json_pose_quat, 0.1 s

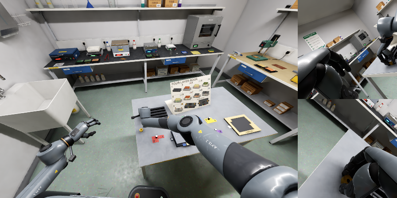R 644 93 17, 0 0 -100, 97 26 0, 17, tips 17 30 123, 25 62 124, 6 65 124, -13 40 63. L 438 361 171, 58 -27 -77, -69 32 -64, 46, tips 17 -15 123, 26 -78 125, 6 -78 125, -13 -40 67. Base. Head 3 45. Camera 132 4 751, 71 3 -70, 5 -100 0
{"right": {"position": [0.644, 0.093, 0.017], "rotation": [0.001, -0.610, -0.793, -0.002], "gripper": 0.017, "thumb": [0.017, 0.030, 0.123], "index": [0.025, 0.062, 0.124], "middle": [0.006, 0.065, 0.124], "ring": [-0.013, 0.040, 0.063]}, "left": {"position": [0.438, 0.361, 0.171], "rotation": [0.185, -0.506, 0.792, -0.288], "gripper": 0.046, "thumb": [0.017, -0.015, 0.123], "index": [0.026, -0.078, 0.125], "middle": [0.006, -0.078, 0.125], "ring": [-0.013, -0.040, 0.067]}, "base": [0.000, 0.000, 0.000], "head": [0.047, 0.779]}

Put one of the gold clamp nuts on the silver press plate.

{"right": {"position": [0.644, 0.093, 0.018], "gripper": 0.002, "thumb": [0.020, 0.056, 0.113], "index": [0.024, 0.049, 0.120], "middle": [0.006, 0.051, 0.118], "ring": [-0.013, 0.040, 0.059]}, "left": {"ring": [-0.013, -0.041, 0.066]}, "head": [0.045, 0.779]}
